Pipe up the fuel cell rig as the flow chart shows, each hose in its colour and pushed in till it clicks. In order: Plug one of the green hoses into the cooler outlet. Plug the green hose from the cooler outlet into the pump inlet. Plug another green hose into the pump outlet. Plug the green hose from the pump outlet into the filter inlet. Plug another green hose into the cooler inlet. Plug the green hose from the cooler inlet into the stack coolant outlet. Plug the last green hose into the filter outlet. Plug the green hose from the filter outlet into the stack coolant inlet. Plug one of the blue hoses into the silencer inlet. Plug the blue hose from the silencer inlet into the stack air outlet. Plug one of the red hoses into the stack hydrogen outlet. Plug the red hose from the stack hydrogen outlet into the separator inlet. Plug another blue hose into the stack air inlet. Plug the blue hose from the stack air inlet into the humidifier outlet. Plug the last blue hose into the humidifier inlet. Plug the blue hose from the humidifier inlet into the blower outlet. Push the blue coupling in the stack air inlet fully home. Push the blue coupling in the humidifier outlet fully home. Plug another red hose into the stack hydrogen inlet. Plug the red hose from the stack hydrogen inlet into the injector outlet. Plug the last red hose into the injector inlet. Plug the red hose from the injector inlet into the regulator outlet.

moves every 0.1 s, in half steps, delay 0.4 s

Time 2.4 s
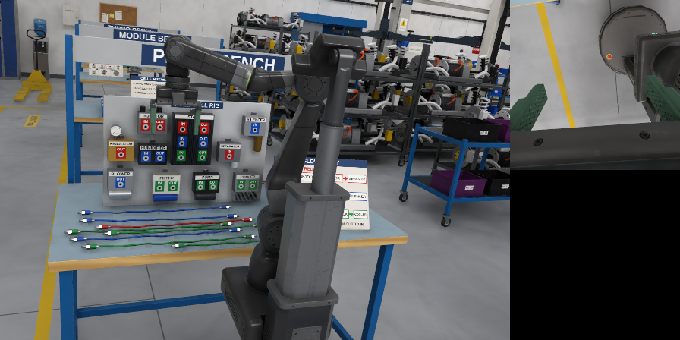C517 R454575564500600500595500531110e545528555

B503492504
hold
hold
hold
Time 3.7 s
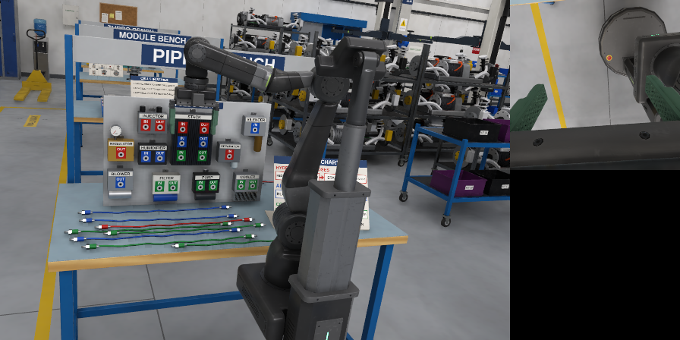C517 R462575572500600504594499534110e552528561

R486496615532500511500
R486496613532498513500
R490496607530498513500
R492496598528500512500
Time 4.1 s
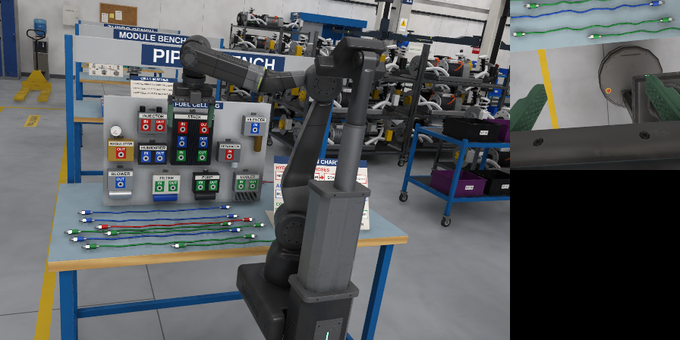C517 R457574594493597524594498533110e550527560

R496496578524500511500
R500496558519498507500
R501496532511498505500
hold
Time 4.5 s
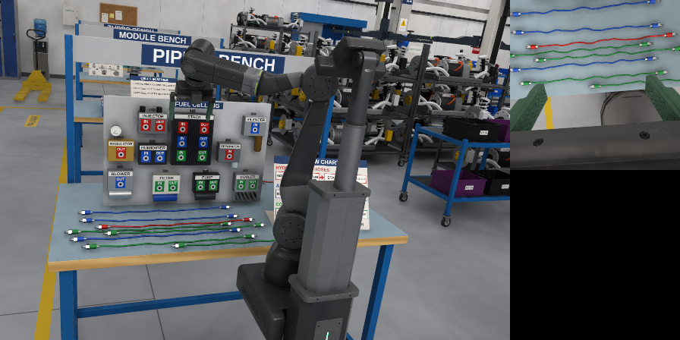C517 R454573617485589543594499534110e548527560

R502500501
R502500501
R505500506
R524496524493502496500
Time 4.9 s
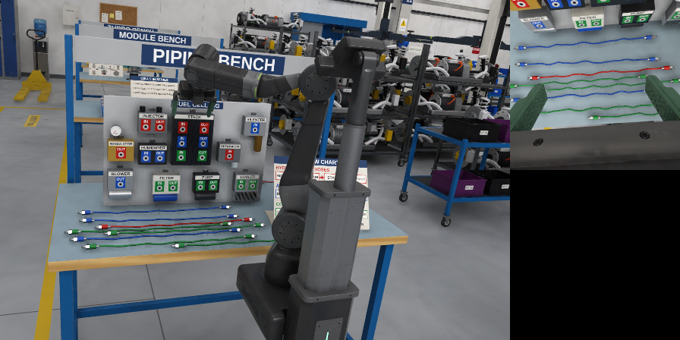C517 R453573627481583552594500534110e548527559

R549494546486504492500
R570494560481502488500
R584494564481502488500
R592492562480502490500
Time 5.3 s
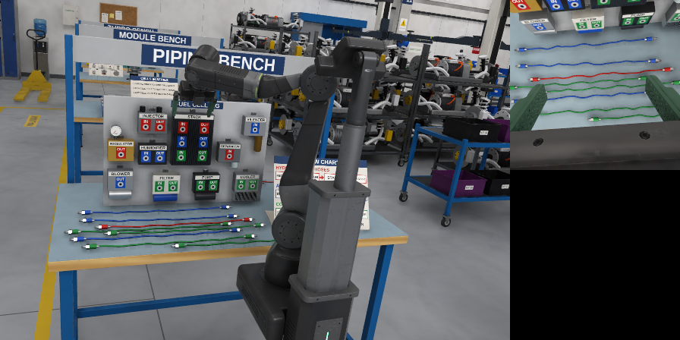C517 R454573628481583552594500534110e548527559

R598492558481502493500
R601494552483502495500
R605494547485500496500
R606494543487500496500
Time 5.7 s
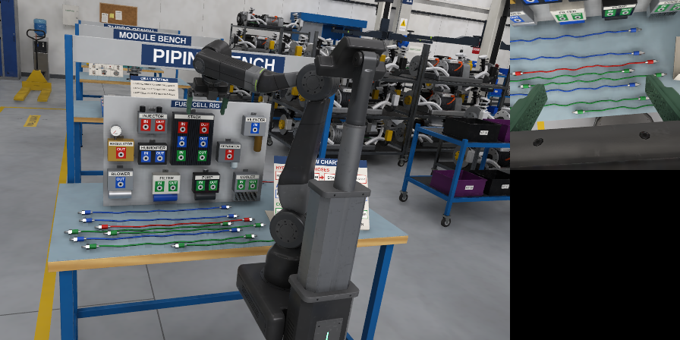C517 R469571640488591540594497533110e547527559

R605496539488500497500
R607498533490500497500
R610498530494500498500
R611498526496500499500
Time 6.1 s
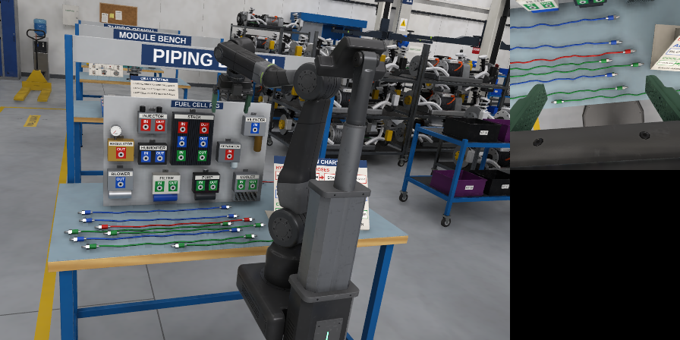C517 R491570651491595528594499533110e546527559

R612498522496500499500
R611500518
R613502512
R613502504
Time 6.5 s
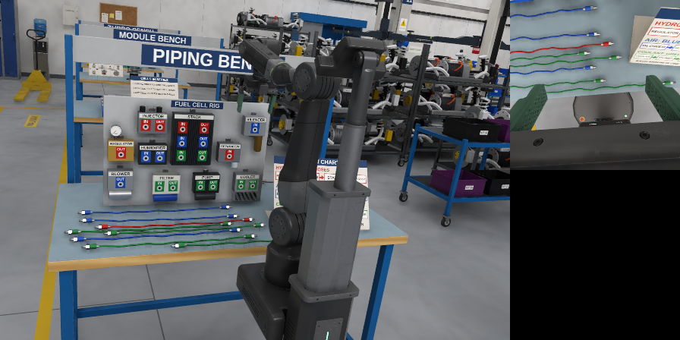C517 R514570659492597522594500534110e546527558

R613502497
R613504491
R613506485502500499500
R612506480
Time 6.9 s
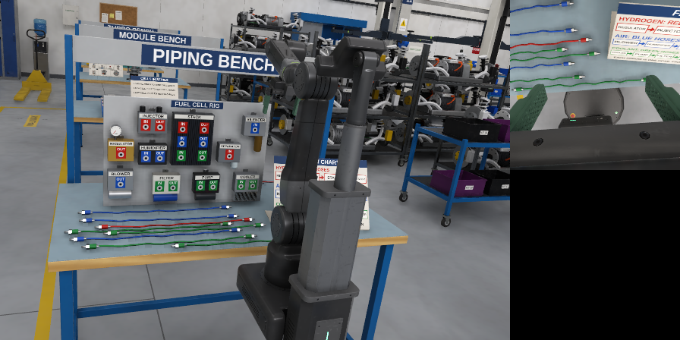C517 R537570662491597521594501534110e545527558

R609506475502500499500
R603508474502500499500
R594508471504500499500
R576506474
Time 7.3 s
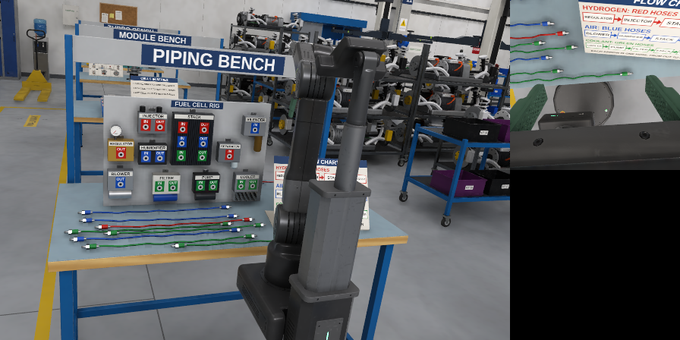C517 R561571660491597522594501534110e545527558

R556504481502502499500
R530502490
R509502496501500498500
R498500499
